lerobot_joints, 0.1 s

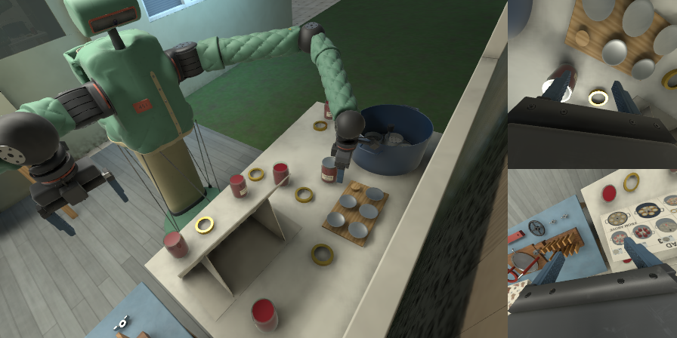R joints 119 63 -100 115 -72 98 -128, 656 -344 1205, 0 0 -100, 0 100 0, 110. L joints 94 51 -105 93 92 -78 65, 833 348 912, -1 0 -100, 40 -92 0, 76. Torso joints 647. Base. Camera 1180 -261 1621, -60 40 -70, 66 74 -14
{"right_j1.pos": 118.7, "right_j2.pos": 63.0, "right_j3.pos": -100.4, "right_j4.pos": 114.5, "right_j5.pos": -72.0, "right_j6.pos": 98.4, "right_j7.pos": -128.3, "right_grip.pos": 100, "left_j1.pos": 94.4, "left_j2.pos": 51.3, "left_j3.pos": -104.9, "left_j4.pos": 93.0, "left_j5.pos": 92.4, "left_j6.pos": -78.3, "left_j7.pos": 64.6, "left_grip.pos": 69, "t1.pos": 647.5, "forward.pos": 0.0, "left.pos": 0.0, "turn_left.pos": 0.0}

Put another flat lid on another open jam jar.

{"right_j1.pos": 118.1, "right_j2.pos": 63.3, "right_j3.pos": -100.7, "right_j4.pos": 115.2, "right_j5.pos": -72.7, "right_j6.pos": 97.7, "right_j7.pos": -128.2, "right_grip.pos": 100, "left_j1.pos": 91.1, "left_j2.pos": 46.0, "left_j3.pos": -104.4, "left_j4.pos": 85.8, "left_j5.pos": 91.8, "left_j6.pos": -76.2, "left_j7.pos": 63.1, "left_grip.pos": 69, "t1.pos": 658.2, "forward.pos": 0.0, "left.pos": 0.0, "turn_left.pos": 0.0}
